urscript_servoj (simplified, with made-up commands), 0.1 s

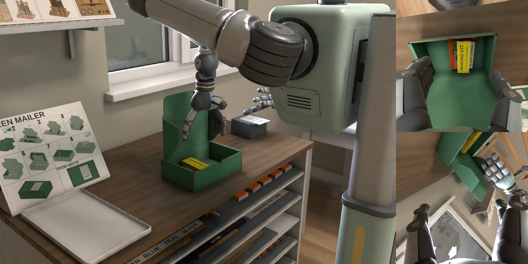R joints 45 93 -94 114 21 37 6, 448 -296 972, 53 83 -18, -63 53 57, 126, tips 0 -75 145, 23 96 135, 0 74 147, -23 102 129. L joints 110 7 -114 108 -65 9 87, 449 -6 946, 5 1 -100, 22 98 3, 116, tips 0 68 145, 23 -66 147, 0 -66 147, -23 -67 147. Torso joints 748. Base. Camera -335 924 1382, 62 -71 -34, -76 -65 -1
right: servoj([0.7782, 1.6314, -1.6328, 1.9977, 0.3581, 0.6436, 0.1099])
right: rq_move(0)
right: set_thumb([0.000, -0.075, 0.145])
right: set_index([0.023, 0.096, 0.135])
right: set_middle([0.000, 0.074, 0.147])
right: set_ring([-0.023, 0.102, 0.129])
left: servoj([1.9244, 0.1247, -1.9968, 1.8901, -1.1261, 0.1652, 1.5161])
left: rq_move(20)
left: set_thumb([0.000, 0.068, 0.145])
left: set_index([0.023, -0.066, 0.147])
left: set_middle([0.000, -0.066, 0.147])
left: set_ring([-0.023, -0.067, 0.147])
set_torso([0.748])
set_base([0.000, 0.000, 0.0000])

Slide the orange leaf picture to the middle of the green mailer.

right: servoj([0.7768, 1.6296, -1.6346, 1.9962, 0.3610, 0.6446, 0.1082])
right: set_index([0.023, 0.100, 0.131])
right: set_middle([0.000, 0.073, 0.147])
right: set_ring([-0.023, 0.103, 0.130])
left: servoj([1.8214, 0.1163, -2.0421, 1.8143, -1.0966, 0.1232, 1.4885])
left: rq_move(19)
left: set_index([0.023, -0.065, 0.147])
left: set_middle([0.000, -0.065, 0.147])
left: set_ring([-0.023, -0.066, 0.147])
set_torso([0.750])
set_base([0.000, 0.000, 0.0001])
